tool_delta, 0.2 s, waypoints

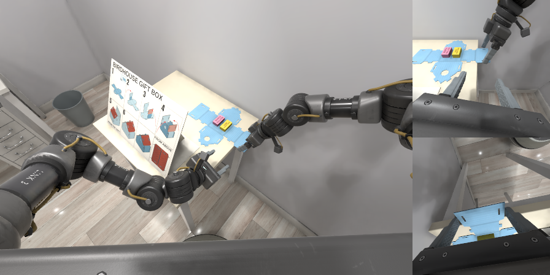R 180 676 447, -31 91 26, -65 0 -76, 103. L 46 621 323, 60 47 66, 65 20 -73, 66. Base. Camera 692, 0 83 57, 100 0 0

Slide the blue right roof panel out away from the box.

R524499489496500491499 L500500500 B500500500
